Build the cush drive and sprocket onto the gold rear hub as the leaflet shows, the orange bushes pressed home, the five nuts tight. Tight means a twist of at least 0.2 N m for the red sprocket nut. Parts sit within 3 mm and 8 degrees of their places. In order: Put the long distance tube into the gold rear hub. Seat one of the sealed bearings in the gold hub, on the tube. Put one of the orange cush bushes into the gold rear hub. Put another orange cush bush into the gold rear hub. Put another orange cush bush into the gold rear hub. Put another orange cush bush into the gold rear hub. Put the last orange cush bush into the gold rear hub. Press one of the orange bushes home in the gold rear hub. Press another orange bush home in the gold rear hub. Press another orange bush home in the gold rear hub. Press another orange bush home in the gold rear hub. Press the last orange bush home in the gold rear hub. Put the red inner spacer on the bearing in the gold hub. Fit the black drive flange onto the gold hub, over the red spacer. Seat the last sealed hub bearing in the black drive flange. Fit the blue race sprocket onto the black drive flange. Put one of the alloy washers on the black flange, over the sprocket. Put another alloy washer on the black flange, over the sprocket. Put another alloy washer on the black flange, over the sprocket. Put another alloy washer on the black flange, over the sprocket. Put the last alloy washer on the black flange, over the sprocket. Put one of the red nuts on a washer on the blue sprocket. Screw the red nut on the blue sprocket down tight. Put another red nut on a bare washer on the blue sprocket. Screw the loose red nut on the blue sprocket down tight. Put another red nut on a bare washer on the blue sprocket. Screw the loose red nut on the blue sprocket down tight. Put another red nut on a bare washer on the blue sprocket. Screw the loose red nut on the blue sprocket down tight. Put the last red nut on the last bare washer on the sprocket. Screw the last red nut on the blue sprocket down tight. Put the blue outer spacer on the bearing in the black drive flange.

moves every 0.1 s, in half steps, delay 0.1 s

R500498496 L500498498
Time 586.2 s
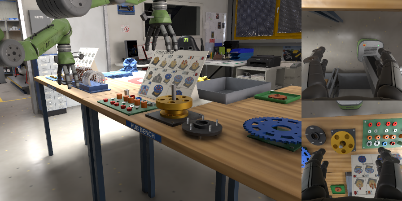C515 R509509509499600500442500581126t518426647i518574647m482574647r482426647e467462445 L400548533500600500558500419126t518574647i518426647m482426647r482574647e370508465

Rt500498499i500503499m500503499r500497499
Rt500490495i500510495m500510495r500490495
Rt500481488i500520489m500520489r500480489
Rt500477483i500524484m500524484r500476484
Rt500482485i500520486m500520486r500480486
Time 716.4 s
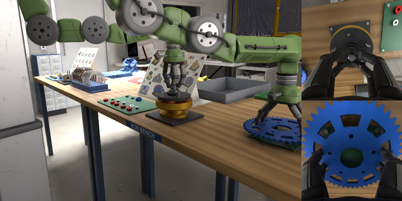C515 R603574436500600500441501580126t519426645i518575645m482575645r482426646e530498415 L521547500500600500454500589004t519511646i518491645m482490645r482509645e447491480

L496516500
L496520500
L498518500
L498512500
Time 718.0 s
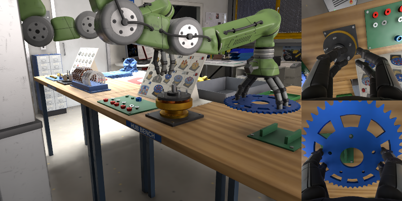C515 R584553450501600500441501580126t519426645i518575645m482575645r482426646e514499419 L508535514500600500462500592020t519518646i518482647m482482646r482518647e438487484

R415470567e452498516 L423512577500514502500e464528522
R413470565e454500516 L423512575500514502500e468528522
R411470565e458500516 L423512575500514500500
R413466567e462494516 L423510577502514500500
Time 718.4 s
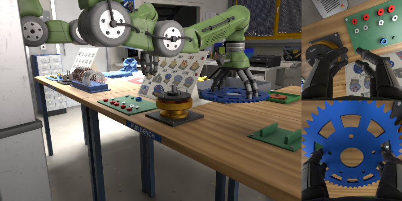C515 R566548464500600500441501580126t519426645i518575645m482575645r482426646e503500422 L492537531500600499472501596020t519518646i518482647m482482646r482518647e430492489

R411468567e464494518 L421512577502514502500
R411470567e466492518 L423512577502514502500
R413470567e470488520 L425510577500514500500
R415470565e472486520 L425510575500514500500
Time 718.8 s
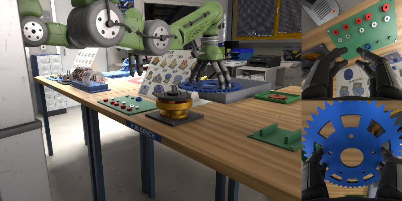C515 R548543479501600499441501580126t519426645i518575645m482575645r482426646e495499425 L476540548500600499483501598020t519518646i518482647m482482646r482518647e424496494

R415470563 L425512575502514500500
R419472559 L425518571502512500500
R426476553502498500500 L431526567502512500500
R438484545 L439544561502512500500
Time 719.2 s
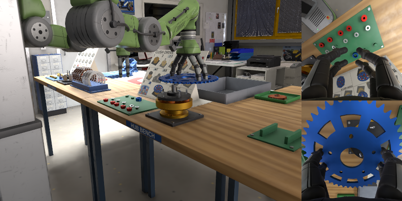C515 R531538492501600500440501580126t519426645i518575645m482575645r482426646e490497430 L460545564500600499493501600020t519518646i518482647m482482646r482518647e420499501

R448494536 L446558552502510502500
R460506526 L456568542502508502500
R472516518 L466570532502506500500
R484532510 L478558520
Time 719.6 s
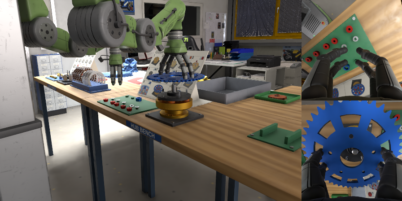C515 R522539499501600500440501580126t519426645i518575645m482575645r482426646e487498433 L450559575499600498499502600020t519518646i518482647m482482646r482518647e417506506

R492546502 L486538510504502500500
R498546496 L494518502
R498536496 L498504498
R500518496
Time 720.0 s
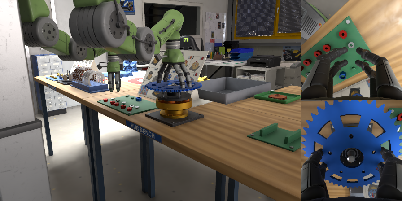C515 R521549500500600500440501580126t519426645i518575645m482575645r482426646e486504433 L448564577500600500500500600020t519518646i518482647m482482646r482518647e416508507

R500504496
hold
hold
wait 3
R502496496t499531506i501455506m501451506r501550505 L502498494
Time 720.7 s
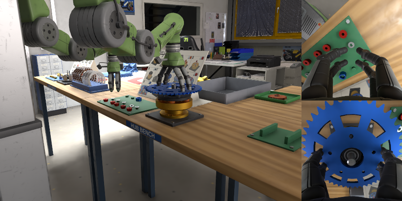C515 R521551500500600500440500580126t519426645i518575645m482575645r482426646e486505432 L448565577499600500500500600020t519518646i518482647m482482646r482518647e416508507

hold
R502496496
L500496498
hold
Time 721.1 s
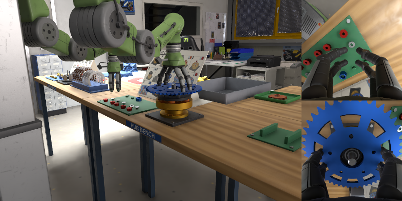C515 R521551500500600500440500580126t519426645i518575645m482575645r482426646e486505432 L449564577499600500500500600020t519518646i518482647m482482646r482518647e416508506

L500498496
R498500496 L500508496
R498506498 L500522496
R498514498500502500500 L498534498
R500518498 L500538498
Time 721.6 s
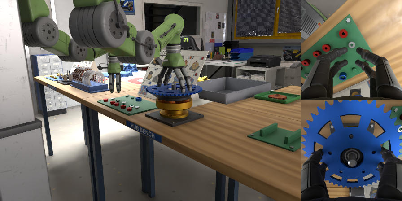C515 R521552500500600500440500580126t519426645i518575645m482575645r482426646e486506432 L449568576499600500500500600020t519518646i518482647m482482646r482518647e416509506

R500520498 L500534498
R500516498 L500524496
R498508496 L498510496
hold
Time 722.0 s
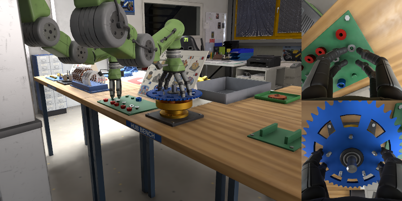C515 R522557500500600500441501581126t519426645i518575645m482575645r482426646e486508432 L449575576499600500500500600020t519518646i518482647m482482646r482518647e416511506

hold
Lt500499500i500502500m500501500r500498500
Lt500496500i500505500m500504500r500495500
Li500505500r500495500
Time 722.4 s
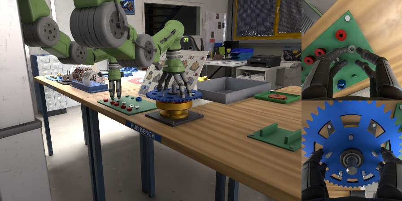C515 R521557500500600500441501581126t519426645i518575645m482575645r482426646e486508432 L449575576499600500500500600017t519517646i518484647m482483646r482516647e416511506

Lt500496500i500505500m500504500r500495500
Lt500496500i500505500m500504500r500495500
Lt500496500i500506500m500504500r500495500
Lt500496500i500500499m500504500r500495500
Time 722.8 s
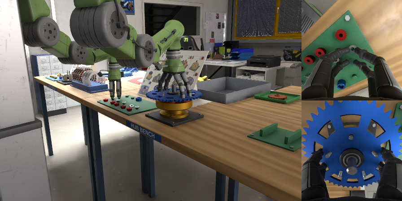C515 R521557500500600500441501580126t519426645i518575645m482575645r482426646e486508432 L449575576499600500500500600008t519512646i518488647m482488646r482511647e416511506

Lt500496500i500499499m500504500r500494499
Lt500501500m500504500r500495500
Lt500501500m500504500
Lm500505500
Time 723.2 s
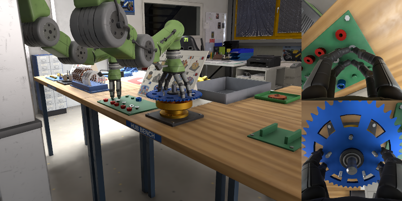C515 R521557500500600500441501581126t519426645i518575645m482575645r482426646e486508432 L449575576499600500500500600007t519511646i518488646m482491647r482506647e416511506

Lt500497499i500503499m500504498r500496498
Lt500492497i500510496m500510495r500489494
Lt500488495i500516493m500515491r500483490
Lm500515492
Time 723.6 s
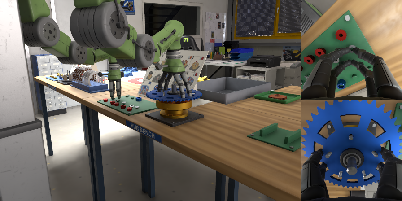C515 R521557500500600500441501580126t519426645i518575645m482575645r482426646e486508432 L449575576499600500500500600006t519510646i518488646m482493646r482504646e416511506

Lr500484492
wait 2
R500500496t499519505i500474507m500471507r500530507 L502478494r500485492
R500496496t500503501i500496502m500495502r500505502 L508458486500502500500
R498476496t500499500i500501500m500501500r500499500 L528444468500504500500
R500452496t500499500i500501500m500501500r500499500 L548442448500508500500
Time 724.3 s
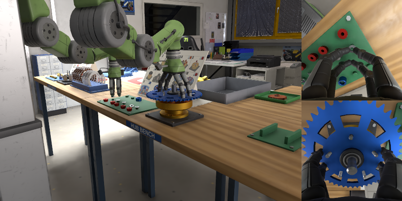C515 R521557500500600499441501580126t519425645i518576645m482576645r482425645e486507432 L450569575500600500501500600006t519510646i518488646m482493646r482504646e417510504

R504432492t500498500i500501500m500501500r500499500 L559450431500510500500
R512430480t500495498i500504498m500504498r500495498 L563462423498510500500
R530442458t500494497i500505497m500505497r500495497 L567466421498510500500
R547464434t500496498i500504498m500504498e510472466 L569468423498512500500e512494486
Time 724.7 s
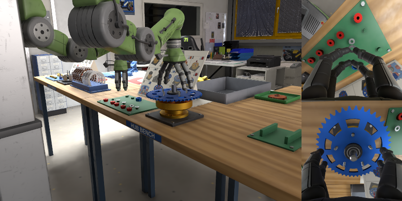C515 R523543497501600500441500580126t519421644i518578644m482578644r482422645e487501430 L463560560499600500508500600006t519510646i518488646m482493646r482504646e420508496

R559484417t500499499i500502499m500502499 L569468423498512500500
R563496411 L569468423500512500500
R563502411i500499500 L565470421500510500500
R563500411 L565468423498510498500
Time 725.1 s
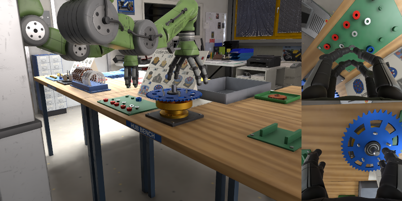C515 R536540479500600501441500580126t519419643i518581643m482581643r482419643e489499421 L478553544499600501517499599006t519510646i518488646m482493646r482504646e424506490

R563500413 L565468425498512498500
R563500413 L565470425498512500500
R561502413 L565470425498510500500
R563502411 L567468423500510500500
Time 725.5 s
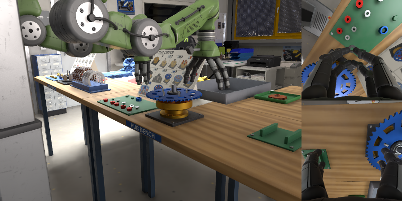C515 R550540461500600501441499580126t519419643i518580643m482581643r482419643e491499414 L492546527499600500525500597006t519510646i518488646m482493646r482504646e430501486

R561506413 L565468423500512500500
R557514419 L565468425498512498500
R549526428 L565468425498510498500
R543536438e518508486 L565470425500510500500e526484492
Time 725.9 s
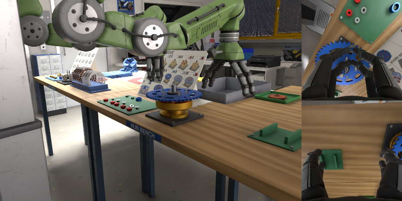C515 R563543442500600501441499580126t519419643i518580643m482581643r482419643e495500410 L507540511499600500533500594006t519510646i518488646m482493646r482504646e439495482

R536542450 L561478427500512500500e550476480
R528542460 L559490429498512500500e544474480
R518536472e506512496 L553506438498510498500e542488482
R510526482 L546522446500508498500
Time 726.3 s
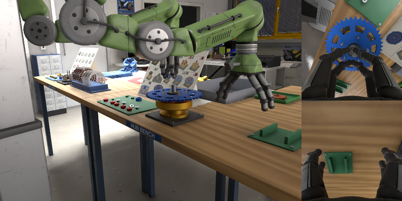C515 R571552432500600500441500580126t519419643i518580643m482581643r482419643e498502408 L521537495499600500540500591006t519510646i518488646m482493646r482504646e449491477

R502512492 L536534456500506498500
R498502498 L528538466500504498500
R496498500 L518534478500504498500
L512524484
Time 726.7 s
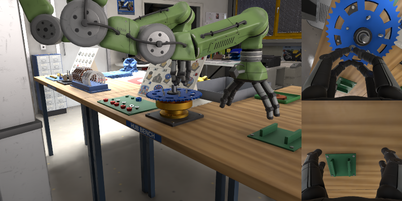C515 R572555430500600500441500580126t519419643i518580643m482581643r482419643e498503407 L529544486499600500544500590006t519510646i518488646m482493646r482504646e454493474

L504514492
L498504498
hold
hold
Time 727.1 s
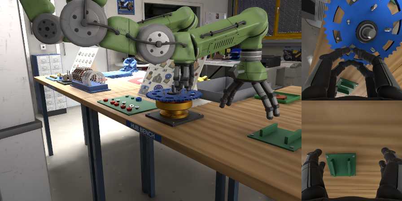C515 R572555430500600500441500581126t519419643i518580643m482581643r482419643e498503407 L530547484499600500545500589006t519510646i518488646m482493646r482504646e454493474

hold
hold
R496498502 L494498502
hold
hold
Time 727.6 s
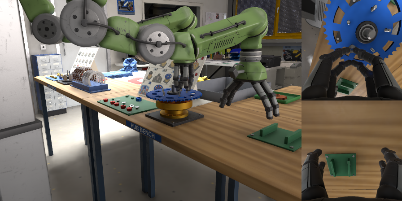C515 R572555431500600500441500581126t519419643i518580643m482581643r482419643e498503407 L530547485500600500545500589006t519510646i518488646m482493646r482504646e454494474

R496498500
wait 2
L498504500
L498510502
L498514502
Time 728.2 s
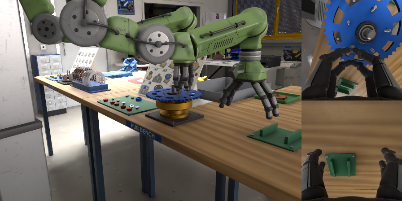C515 R571555431500600500441500581126t519419643i518580643m482581643r482419643e498503407 L530548485500600500545500589006t519510646i518488646m482493646r482504646e454494474

L496516500
L496518500
L496516500
L496510500t500492497i500512495m500510495r500490495
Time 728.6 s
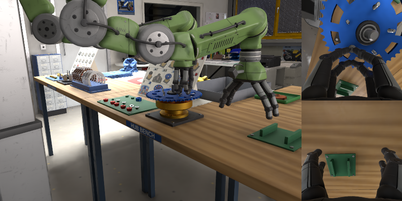C515 R571555431500600500441500581126t519419643i518580643m482581643r482419643e498503407 L530551485500600500545500589006t519510646i518488646m482493646r482504646e454496474

Lt500501499i500503498m500499499r500502499
Lt500508500i500495500m500490500r500513500
Lt500510501i500493501m500488501r500514501
Lt500510501i500492501
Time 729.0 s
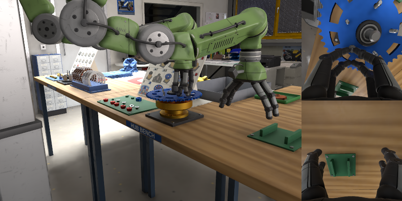C515 R571555431500600500441500581126t519419643i518580643m482581643r482419643e498503407 L530552485499600500545500589011t519513646i518487646m482489645r482510645e453496474

Lt500504501i500495501
Li500498500
Lt500499500
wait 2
L498474500t500499500i500501500m500501500r500499500
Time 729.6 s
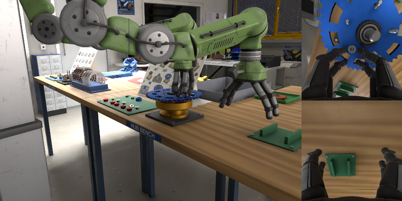C515 R571555431500600500441500581126t519419643i518580643m482581643r482419643e498503407 L530552485500600500545500589023t519519647i518481647m482481647r482518647e453496474

L496450502
L488436508t500499500
L474440520
L452460544
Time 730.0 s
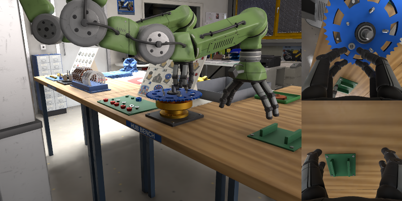C515 R572555431500600500441500581126t519419643i518580643m482581643r482419643e498503407 L529542486500600500545500589021t519518647i518481647m482482646r482518647e452491475

L431482567
L419500579
L417508581500502502500
L417512579500502502500
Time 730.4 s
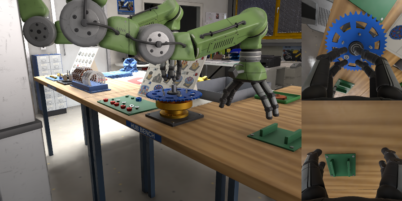C515 R571555431500600500441500581126t519419643i518580643m482581643r482419643e498503407 L514539501500600500545500589021t519518647i518482647m482482646r482518647e440495480

L421512577
L419514579
L419514579
L419512579
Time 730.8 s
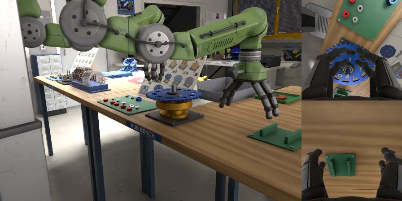C515 R571555431500600500441500581126t519419643i518580643m482581643r482419643e498503407 L498542518500600500546500589021t519518647i518482647m482482646r482518647e430499484

L419512579
L421518577
L425526573
L433540567
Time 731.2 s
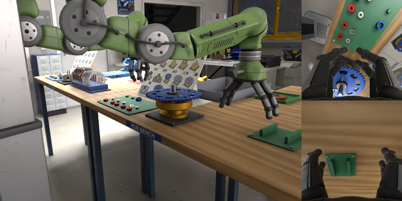C515 R571555431500600500441500581126t519419643i518580643m482581643r482419643e498503407 L481545535500600500546500589021t519518647i518482647m482482646r482518647e422502488

L441552559
L450562546
L460564536502502500500
L472552524
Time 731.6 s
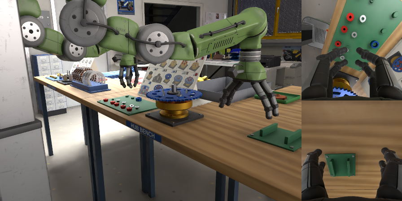C515 R571555431500600500441500581126t519419643i518580643m482581643r482419643e498503407 L469557547500600499546501589021t519518647i518482647m482482646r482518647e419509491

L482538516
L490520506
hold
Le504512504
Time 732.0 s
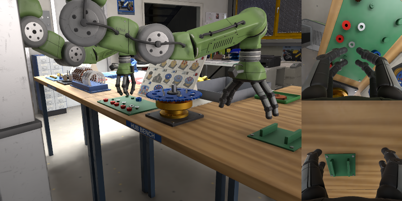C515 R571555431500600500441500581126t519419643i518580643m482581643r482419643e498503407 L466564550500600500547500589021t519518647i518482647m482482646r482518647e418512491

hold
hold
hold
hold
hold
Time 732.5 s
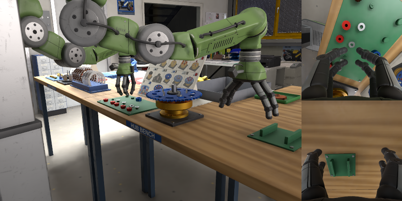C515 R571555431500600500441500581126t519419643i518580643m482581643r482419643e498503407 L466564550500600500546500589021t519518647i518482647m482482646r482518647e418513491

hold
L500500498
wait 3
L498512498
L498526500
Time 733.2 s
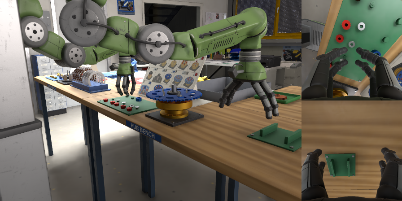C515 R571555431500600500441500581126t519419643i518580643m482581643r482419643e498503407 L466565550500600500546500589021t519518647i518482647m482482646r482518647e418513491

L498536500
L498540500
L496532498
L498520498
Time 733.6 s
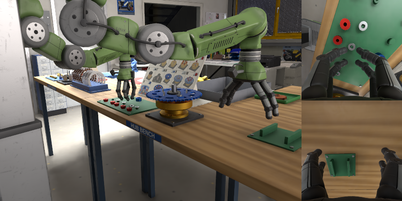C515 R571555431500600500441500581126t519419643i518580643m482581643r482419643e498503407 L466573550499600500546500589021t519518647i518482647m482482646r482518647e417516491

L498510498
hold
hold
L498498500t500497500i500503500m500503500r500497500
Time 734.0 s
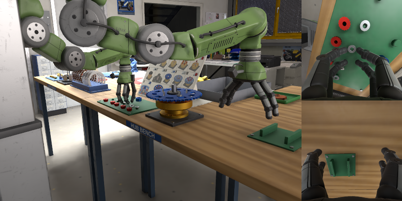C515 R571555431500600500441500581126t519419643i518580643m482581643r482419643e498503407 L466575550500600500546500589021t519518647i518482647m482482646r482517647e417516490

Lt500494500i500505500m500505500r500495500
Li500505500r500495500
Lt500494500i500505500m500505500r500495500
Lt500499500i500501500m500505500r500495500
Li500499500m500505500r500495500
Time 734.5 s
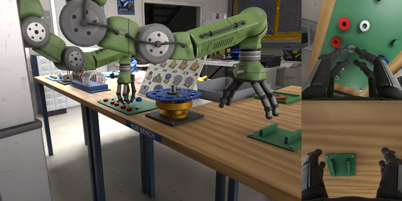C515 R571555431500600500441500581126t519419643i518580643m482581643r482419643e498503407 L466575550500600500546500589009t519512647i518486647m482487647r482512647e417516490

Lm500505500r500495500
Lm500505500r500494500
Lm500505500
Lt500495498i500507497m500506497r500494497
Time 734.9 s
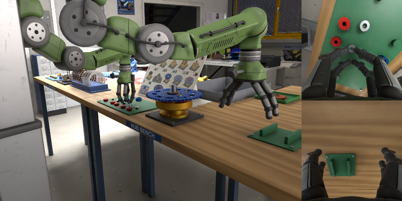C515 R571555431500600500441500581126t519419643i518580643m482581643r482419643e498503407 L466575550500600500546500589011t519512647i518485647m482492647r482507647e417516490

Lt500493497i500511496m500508495r500492495
Lt500492497m500509495r500491495
Li500510497m500509496r500490496
Lt500492497i500511496m500511495r500489495
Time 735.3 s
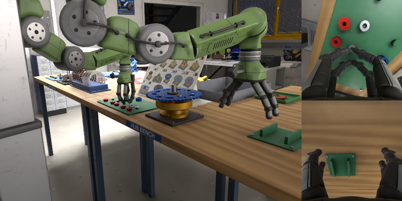C515 R571555431500600500441500581126t519419643i518580643m482581643r482419643e498503407 L466575550500600500546500589006t519510646i518488646m482494646r482505646e417516490

Lt500491497i500513495m500512495r500488494
Lt500490496i500514494m500513494r500487493
Li500515493m500514493r500486492
L498498498t500489495i500516493m500515492r500485492
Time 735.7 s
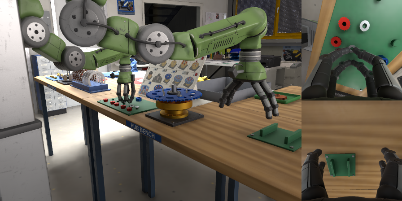C515 R571555431500600500441500581126t519419643i518580643m482581643r482419643e498503407 L466575550500600500546500589006t519510646i518488646m482494646r482505646e417516490

L502480496
L510458492
L532442476e518484502
L554438460e526480500
